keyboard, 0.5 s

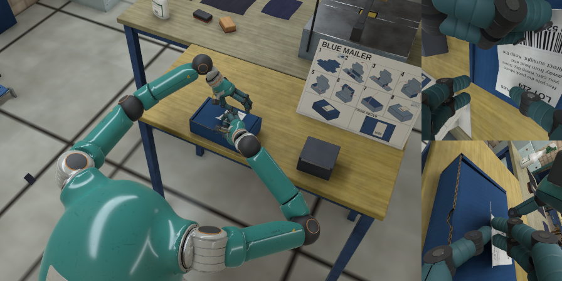R 42 1070 987, -29 44 85, 30 -80 51, 0, tips 0 -7 145, 12 8 146, -12 7 146. L 100 1072 1049, 59 78 -18, -70 61 38, 46, tips 0 30 144, 12 -33 146, -12 -33 147. Base. Camera 1976, -1 77 64, 100 1 0

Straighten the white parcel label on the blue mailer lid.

R> z25 thumb 0 -17 0 index 0 10 0 middle 0 11 0 L> z16 thumb 0 4 0
